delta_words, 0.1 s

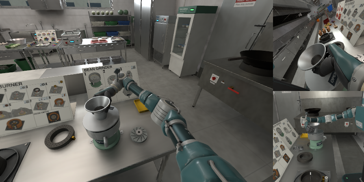R -176 378 378, 5 37 -93, -100 1 -5, 49, tips 16 16 124, 20 79 125, 4 79 125, -12 78 121, -26 81 108. Base. Camera 592, 0 57 82, 100 0 0

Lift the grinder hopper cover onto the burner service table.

R up 10 away 1 tipaway 0 close 15t502537489i500483497m501490498r501497499l497500500
